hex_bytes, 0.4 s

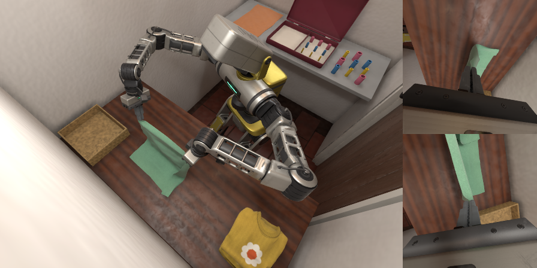R -243 763 531, 2 94 -33, -63 -24 -73, 2. L -11 761 337, -21 97 13, -64 -3 -77, 2. Base. Camera 1811, 3 86 51, 100 -3 0

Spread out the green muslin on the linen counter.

7905379BB97F801832FFF88159BA569017CA949FFF800800800
